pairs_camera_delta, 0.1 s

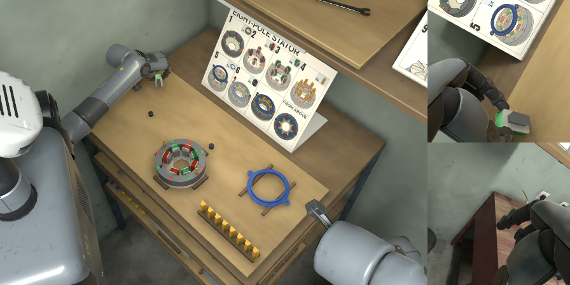R 257 207 715, 0 57 82, 95 -26 18, 71, tips 17 -13 122, 29 105 124, 6 44 75, -13 40 67. L -187 -226 1527, -7 28 96, -87 44 -20, 9, tips 15 -27 123, 25 -61 125, 6 -44 68, -13 -40 60. Base. Camera 1200, -1 -57 -82

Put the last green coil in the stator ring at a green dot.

R: position x=+0 y=+1 z=-1 thumb thumb_x=+0 thumb_y=+0 thumb_z=+0 index index_x=+0 index_y=+0 index_z=+0 middle middle_x=+0 middle_y=+0 middle_z=+0 ring ring_x=+0 ring_y=+0 ring_z=+0 | L: position x=+5 y=+26 z=-40 rotation rx=-1.9 ry=+6.0 rz=+8.6 grip=-9 thumb thumb_x=+5 thumb_y=-19 thumb_z=-5 index index_x=-1 index_y=+18 index_z=-7 middle middle_x=+0 middle_y=+0 middle_z=-2 ring ring_x=+0 ring_y=-1 ring_z=-2 | base forward=+0 left=+0 turn_left=+0.0
